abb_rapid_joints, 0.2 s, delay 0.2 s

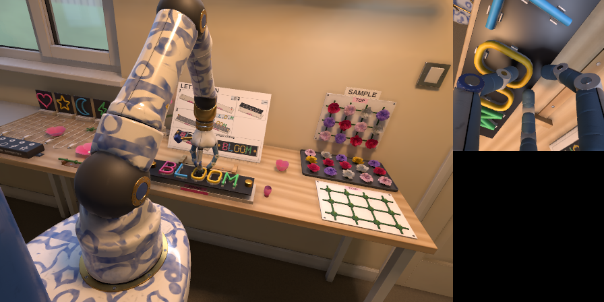R joints 8 38 7 103 -7 42 3, 512 -23 57, -5 -1 -100, 100 0 -5, 33, tips 0 -23 147, 23 13 146, -20 12 147. Torso joints 516. Base. Camera -229 -226 550, 87 14 -48, 20 -98 8
MoveAbsJ [7.9,38.2,7.0,103.4,-7.4,41.9,3.4], vmax, fine, tool0;
g_MoveTo 32.6;
Set_thumb [0.0,-23.3,147.0];
Set_index [23.0,13.0,146.4];
Set_middle [-20.0,11.6,146.9];
Set_torso [515.8];
Set_base [0.0,0.0,0.0];

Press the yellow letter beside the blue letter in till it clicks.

MoveAbsJ [8.0,34.8,7.1,106.5,-7.3,41.6,3.5], vmax, fine, tool0;
g_MoveTo 31.5;
Set_thumb [0.0,-23.4,147.0];
Set_index [20.0,12.0,147.4];
Set_middle [-20.4,11.8,146.1];
